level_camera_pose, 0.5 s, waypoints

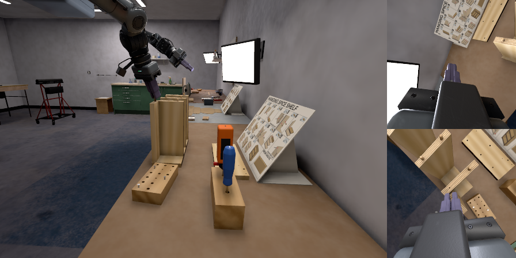R -148 82 751, 25 91 34, 80 0 -60, 6. L -15 -27 1116, 77 58 -28, -63 76 -17, 0. Base. Camera 1227, 1 28 96, 100 -2 0
R463520438525591534580500440006 L496493529577558472437576483000 B500500500

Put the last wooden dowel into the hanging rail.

R464523438526591534580500440000
